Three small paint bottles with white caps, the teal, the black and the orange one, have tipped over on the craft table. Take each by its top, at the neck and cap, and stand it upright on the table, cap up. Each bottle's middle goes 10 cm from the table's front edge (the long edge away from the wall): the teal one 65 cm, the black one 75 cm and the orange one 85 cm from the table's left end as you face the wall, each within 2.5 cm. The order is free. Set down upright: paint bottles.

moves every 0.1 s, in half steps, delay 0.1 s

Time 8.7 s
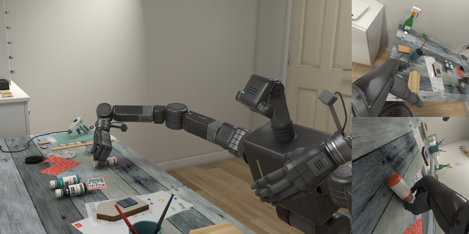C514 R424635600461589476551500414012t515527625i515563626m506544572r490541564l479539558e503593635 L557580444457547577568460562096t515512623i521394624m504394625r487393622l472396602e638612407

R508474503
R514460506503500497500
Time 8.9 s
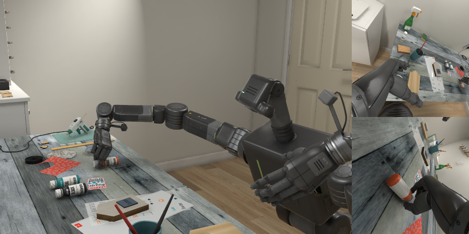C514 R424634600461589477551500414011t515527625i515563626m506544571r490540563l478540557e503592635 L557580444457547577568460562096t515512623i521394624m504394625r487393622l472396602e638612407

R523448511503500495500
R532442514503500495500
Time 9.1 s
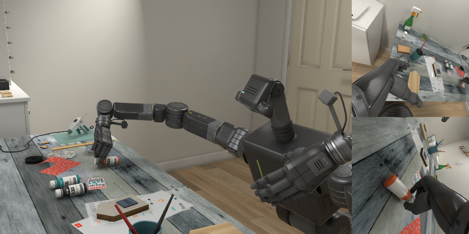C514 R425631601462590477551500414011t515527625i515563626m506544570r490540563l478540557e504591636 L557580444457547577568460562096t515512623i521394624m504394625r487393622l472396602e638612407

R540446521503500495500
R544452525505500493500
